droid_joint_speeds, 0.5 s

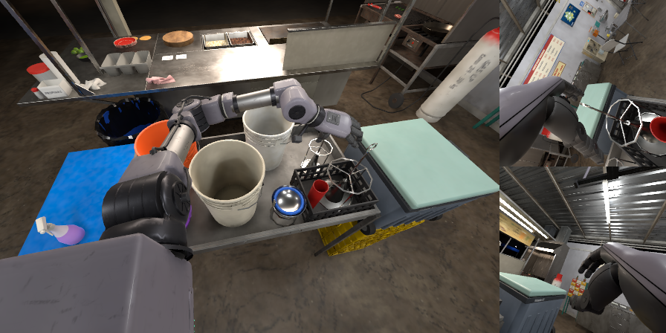R joints 17 9 96 85 -39 -50, 643 -133 338, 59 67 -45, 50 13 86, 44, tips 15 17 124, 23 76 125, 5 76 125, -13 76 122, -34 77 109. L joints 10 73 100 -103 44 150, 545 435 442, 46 19 -87, -79 54 -30, 96, tips 15 12 123, 26 -105 124, 5 -106 125, -16 -106 122, -40 -102 103. Torso joints 725. Base. Head 79 54. Camera 174 71 893, 11 57 -81, 98 -20 0

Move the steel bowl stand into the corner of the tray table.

[-0.12, 0.18, 0.40, -0.54, -0.60, 0.85, 0.54, 0.000, 0.000, 0.000, 0.000, 0.000, 0.000, 0.000, 0.000, 0.000, 0.000, 0.000, 0.000, 0.000, 0.000, 0.000, 0.00, 0.00, 0.00, 0.00, 0.00, 0.00, 0.00, 0.000, 0.000, 0.000, 0.000, 0.000, 0.000, 0.000, 0.000, 0.000, 0.000, 0.000, 0.000, 0.000, 0.000, 0.000, 0.000, 0.000, 0.000, 0.000, 0.00, 0.00]
